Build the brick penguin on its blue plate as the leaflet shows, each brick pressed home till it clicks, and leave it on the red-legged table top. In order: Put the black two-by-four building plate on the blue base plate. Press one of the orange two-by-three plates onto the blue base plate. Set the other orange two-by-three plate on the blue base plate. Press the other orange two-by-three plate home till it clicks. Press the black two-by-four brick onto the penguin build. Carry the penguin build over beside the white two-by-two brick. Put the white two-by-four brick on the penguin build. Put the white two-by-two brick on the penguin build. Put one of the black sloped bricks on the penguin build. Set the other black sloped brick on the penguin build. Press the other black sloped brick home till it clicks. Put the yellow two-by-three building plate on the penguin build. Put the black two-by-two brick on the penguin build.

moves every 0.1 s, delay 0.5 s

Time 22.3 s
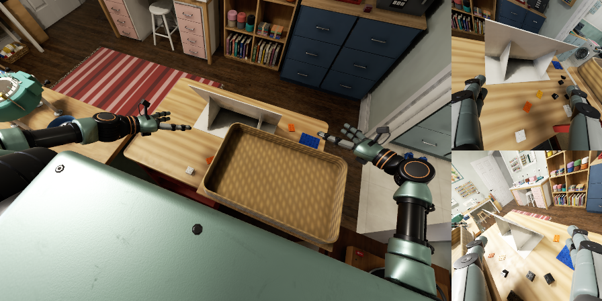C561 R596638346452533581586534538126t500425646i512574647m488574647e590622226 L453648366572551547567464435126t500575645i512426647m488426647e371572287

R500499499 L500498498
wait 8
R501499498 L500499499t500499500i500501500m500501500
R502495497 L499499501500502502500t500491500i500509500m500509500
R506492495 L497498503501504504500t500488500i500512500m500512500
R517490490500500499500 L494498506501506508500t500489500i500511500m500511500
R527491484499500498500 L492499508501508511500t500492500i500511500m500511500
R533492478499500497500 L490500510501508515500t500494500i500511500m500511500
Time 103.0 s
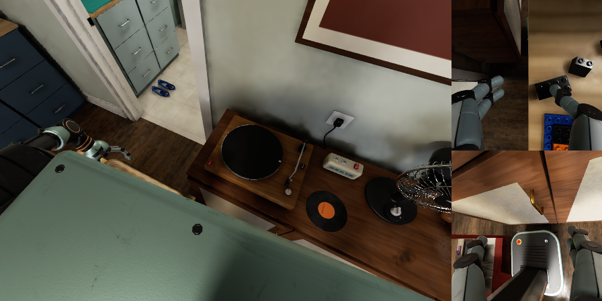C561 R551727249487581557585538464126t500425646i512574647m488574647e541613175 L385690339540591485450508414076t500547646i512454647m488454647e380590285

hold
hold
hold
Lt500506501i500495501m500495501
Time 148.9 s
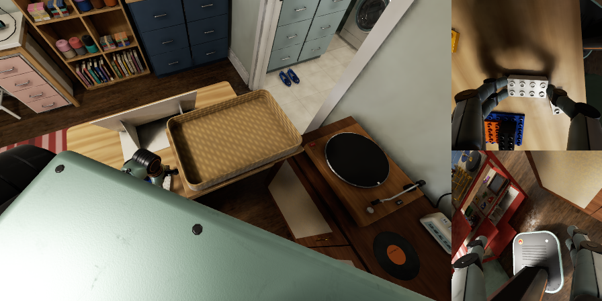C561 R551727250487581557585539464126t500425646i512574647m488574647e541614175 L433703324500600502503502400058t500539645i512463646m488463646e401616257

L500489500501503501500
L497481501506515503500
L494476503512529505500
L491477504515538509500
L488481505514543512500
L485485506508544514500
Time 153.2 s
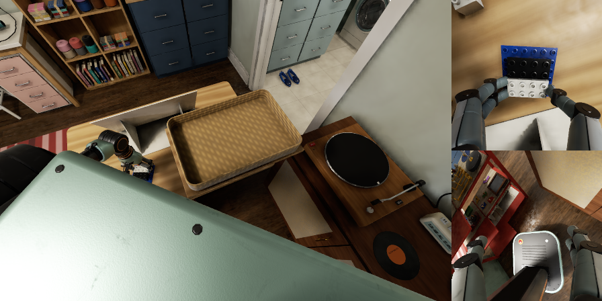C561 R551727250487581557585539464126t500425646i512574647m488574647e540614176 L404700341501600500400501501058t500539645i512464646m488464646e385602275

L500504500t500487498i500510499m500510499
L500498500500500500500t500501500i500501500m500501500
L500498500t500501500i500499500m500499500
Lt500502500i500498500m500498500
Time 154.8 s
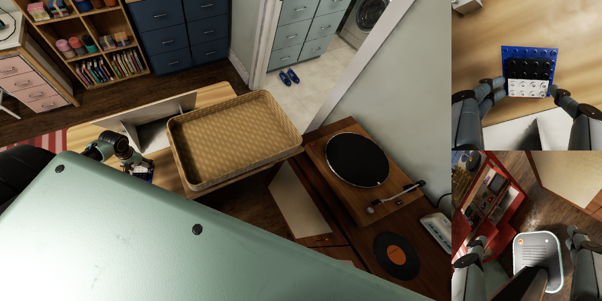C561 R551727249487581557585539464126t500425646i512574647m488574647e541614175 L404698340500600500400500501071t500545645i512457646m488457646e383600274

L528495460512485501500
L531500459500484494500
L530504463488486489500
L527506471482489487500
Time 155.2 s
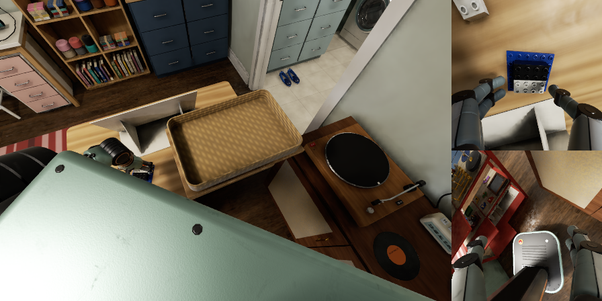C561 R551727250487581557585539464126t500425646i512574647m488574647e541614175 L407692333488597521401489494071t500544645i512457646m488457646e377592266

L523506478481493488500
L515504486486497492500
L509502492492499496500
hold
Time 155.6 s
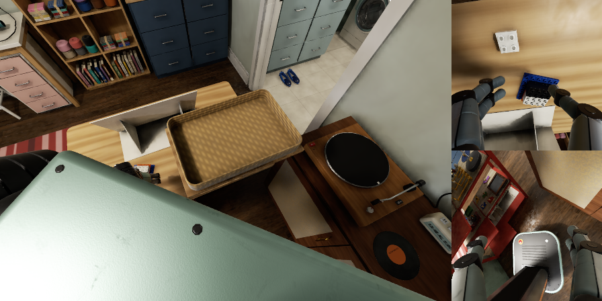C561 R551727250487581557585539464126t500425646i512574647m488574647e540614176 L418691317489597520404495473071t500544645i512457646m488457646e381596252

hold
hold
hold
hold
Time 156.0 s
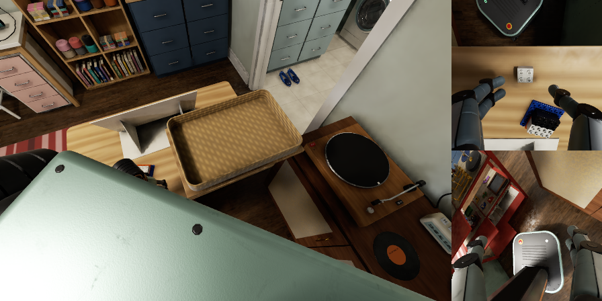C561 R551727249487581557585539464126t500425646i512574647m488574647e541614175 L426693309500600501406500467071t500544645i512457646m488457646e383598252

hold
hold
L501500500
hold
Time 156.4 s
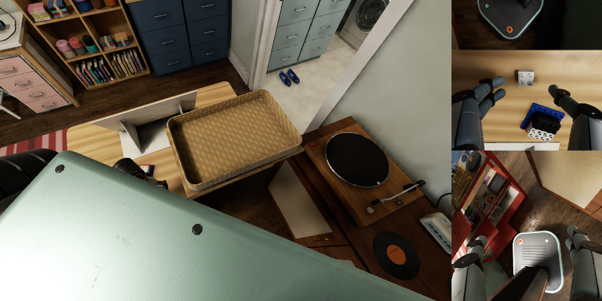C561 R551727250487581557585539464126t500425646i512574647m488574647e541614175 L426693309500600500406500467071t500544645i512457646m488457646e383599253

hold
L501502500t500497500i500503500m500503500
L501505500500499500500t500489500i500511500m500511500
L501511498500498500500t500488500i500512500m500512500
L502516497500497500500t500497500i500502500m500502500
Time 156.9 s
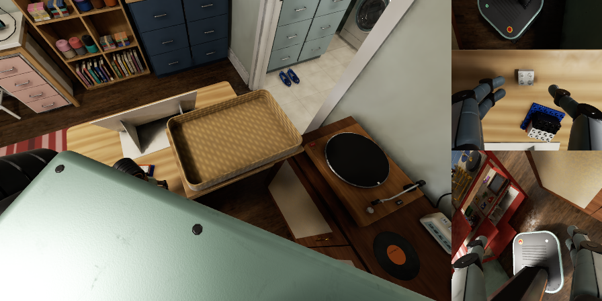C561 R551727250487581557585539464126t500425646i512574647m488574647e541614175 L426694309500600500406500467071t500544645i512457646m488457646e384599253

L502516498t500489498i500508499m500508499
L501513500t500498500i500501500m500501500
L500509500t500490498i500508499m500508499
Lt500501501i500501501m500501501
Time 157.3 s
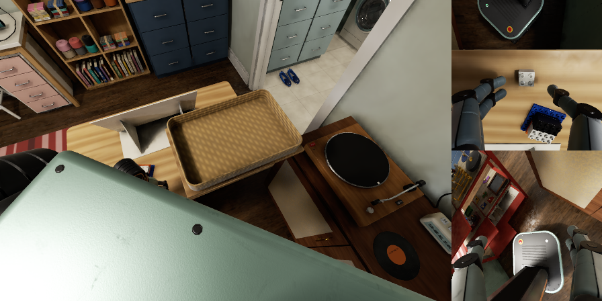C561 R551727250487581557585539464126t500425646i512574647m488574647e541614175 L426695309500600500406500466058t500538645i512463646m488463646e386601251

L501501500t500495500i500504500m500504500
Lt500504501i500499501m500499501
hold
hold
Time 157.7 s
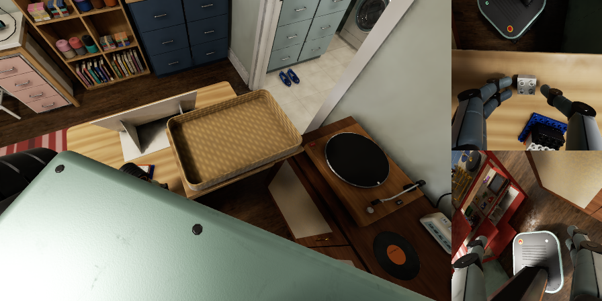C561 R551727250487581557585539464126t500425646i512574647m488574647e541614176 L426702308500600500407500464044t500530645i512469646m488469646e391606249

Lt500491500i500508500m500508500
L500500501t500489500i500512500m500512500
Lt500488500i500512500m500512500
Lt500498499i500503499m500502499
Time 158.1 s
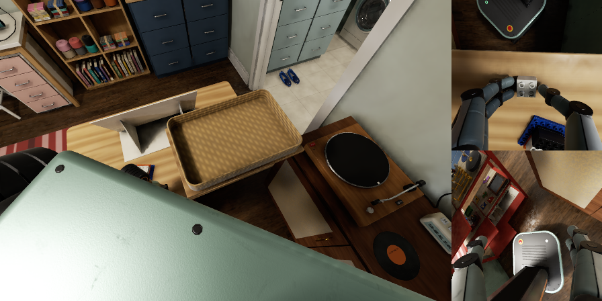C561 R551727250487581557585539464126t500425646i512574647m488574647e541614175 L426702308500600500407500464040t500529645i512471647m488471646e391606248

Lt500489496i500507497m500507497
Lt500480491i500514494m500514494
Lt500477490i500517493m500517493
Lt500477490i500518493m500518493
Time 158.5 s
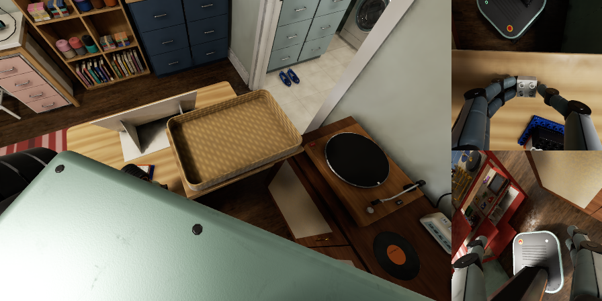C561 R551727250487581557585539464126t500425646i512574647m488574647e541614175 L426702308500600500407500464029t500523646i512478647m488478647e391606249

Li500518494m500518494
hold
hold
L500495500
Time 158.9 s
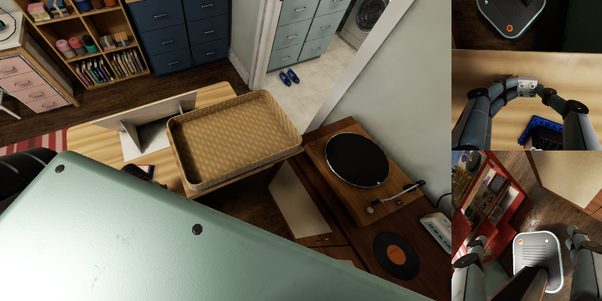C561 R551727250487581557585539464126t500425646i512574647m488574647e541614175 L426703308500600500407500464026t500522645i512479646m488479646e391606249

L499489502501501501500
L493480511510504506500
L486473522518507510500
L478472532518513511500
L472476539513517511500
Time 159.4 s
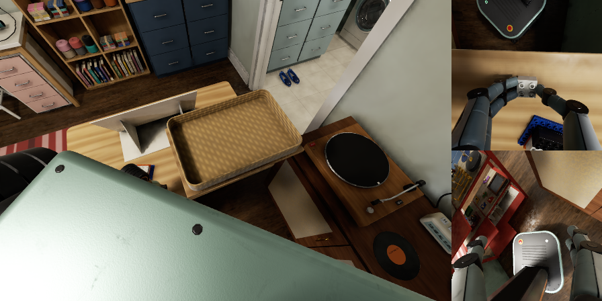C561 R551727250487581557585539464126t500425646i512574647m488574647e541614175 L426702309500600500407500464026t500522645i512479646m488479646e391606249

L468487539501518506500
L466497536490516500500
L470504529483511495500
L477506521481507492500
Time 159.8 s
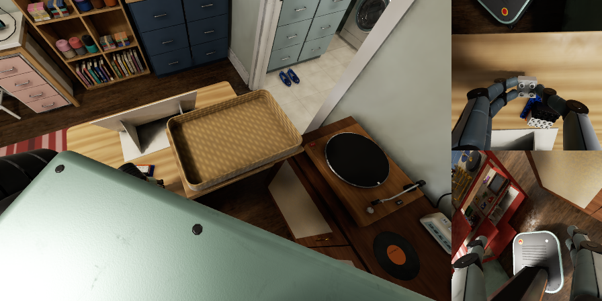C561 R551727250487581557585539464126t500425646i512574647m488574647e541614176 L420692317490598519404496474026t500522645i512479646m488479646e383598251

L486504512486503493500
L494502504493501495500
L499500499
hold
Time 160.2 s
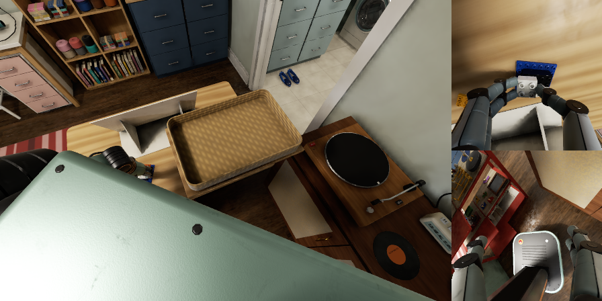C561 R551727249487581557585539464126t500425646i512574647m488574647e541614175 L407690331492599513400493496026t500522645i512479646m488479646e375587270

L501499500
hold
hold
L501500500
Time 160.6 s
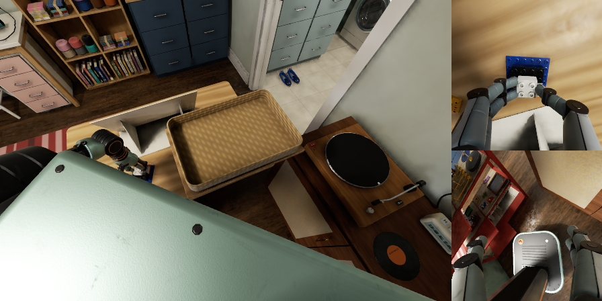C561 R551727250487581557585539464126t500425646i512574647m488574647e541614175 L403692335500600500400500500026t500521645i512479646m488479646e376589275

L500501500
L500503501
L500503502
L501503502
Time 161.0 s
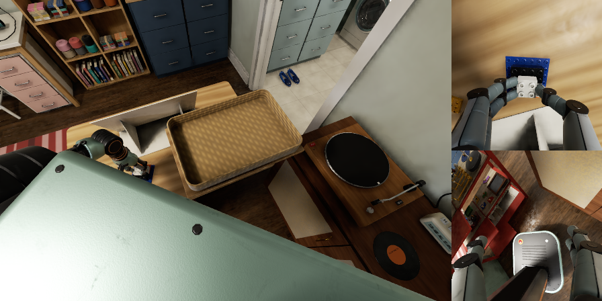C561 R551727250487581557585539464126t500425646i512574647m488574647e541614175 L403692335500600500400500500026t500521645i512479646m488479646e376589275

L501503501
L501502500
L499501500
L500501501
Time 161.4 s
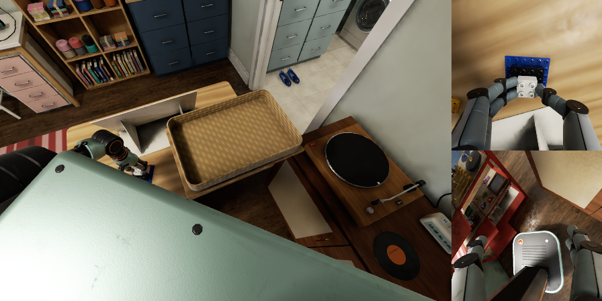C561 R551727250487581557585539464126t500425646i512574647m488574647e541614175 L403693335500600500400500500026t500521645i512479646m488479646e377591274

L501502501
L501504501
L500506500
L500508499
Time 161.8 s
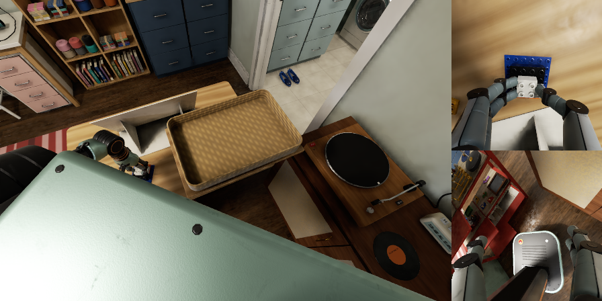C561 R551727250487581557585539464126t500425646i512574647m488574647e541614175 L403694336500600500400500500026t500521644i512479646m488479646e378593274

L500508499
L500508500
hold
hold
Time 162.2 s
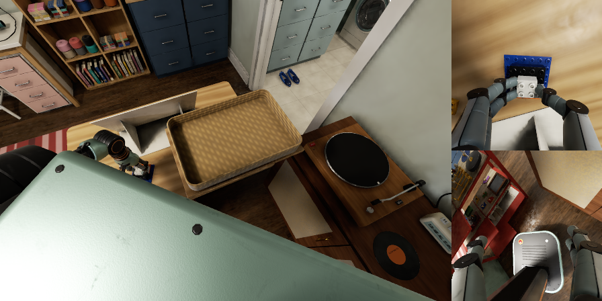C561 R551727250487581557585539464126t500425646i512574647m488574647e541614176 L403695336500600500400500500026t500521644i512479646m488479646e379594274

L500503500t500483494i500513496m500513496
L500499500t500494498i500505499m500505499
L500499501t500501500i500499500m500499500
Lt500502500i500498500m500498500
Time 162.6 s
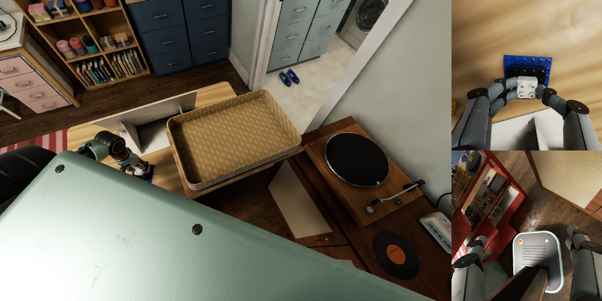C561 R550728250487581557585539464126t500425646i512574647m488574647e540615176 L403695337500600500400500500026t500522644i512479646m488479646e379595274

L501499499t500503500i500497500m500497500
hold
hold
Li500498500m500498500
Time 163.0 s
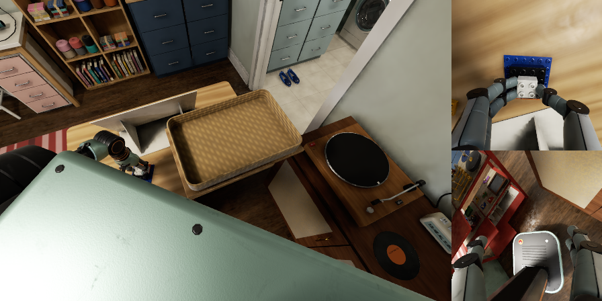C561 R551727250487581557585539464126t500425646i512574647m488574647e541614175 L403695336500600500400500500028t500523645i512478646m488478646e379594274

L501499500t500504500i500495500m500495500
L501495500t500513500i500487500m500487500
L502488501500499500500t500519500i500481500m500481500
L508475504502495498500t500516500
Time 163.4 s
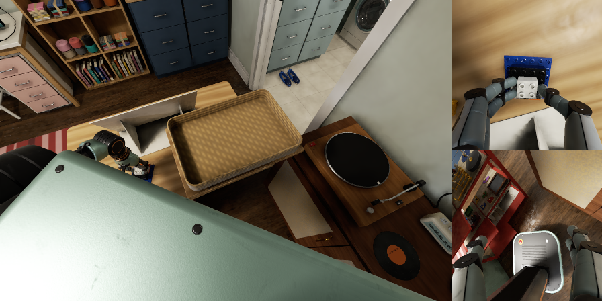C561 R551727250487581557585539464126t500425646i512574647m488574647e541614175 L403695336500600500400500500034t500526645i512475646m488475646e379594274

L517466507505489494500
L531475508507478488500t500503501m500496500
L542490509509468481500
L545504508509462476500
L543512505506462474500
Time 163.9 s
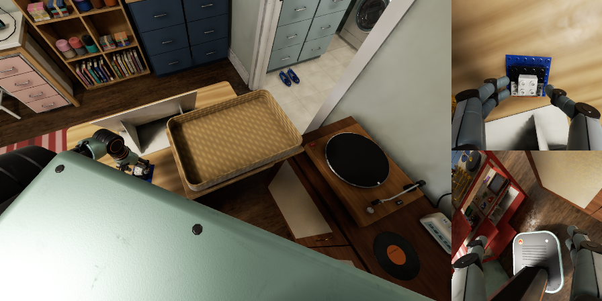C561 R551727250487581557585539464126t500425646i512574647m488574647e541614175 L404690337501600501400501497068t500543645i512458647m488458646e376588276

L542517506503462471500
L542519507501464469500
L544518511499467468500
L546515515497470468500
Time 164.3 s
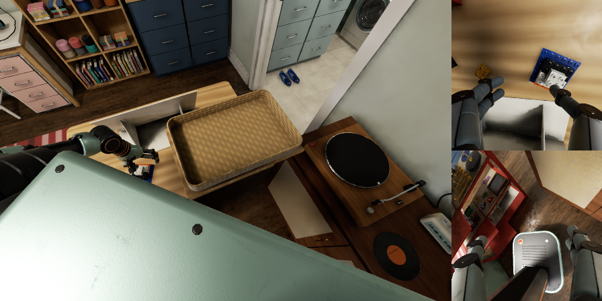C561 R551727249487581557585539464126t500425646i512574647m488574647e541614175 L419684340521596516412526460074t500546646i512455646m488455646e372580277

L549510520495473467500
L551504524493477467500
L553497530493481469500
L552491533495486472500
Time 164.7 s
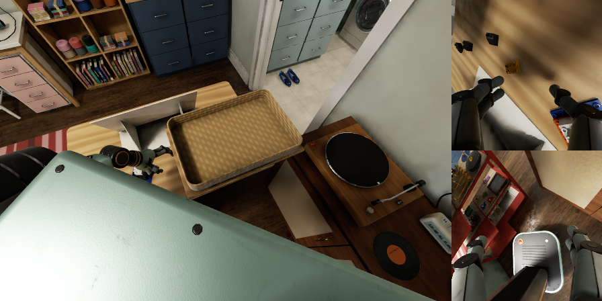C561 R551727250487581557585539464126t500425646i512574647m488574647e541614176 L438692345547581535462554425074t500546646i512455646m488455646e384601264

L545488530497491479500
L535488524498495486500
L520492514500498493500
L509495507
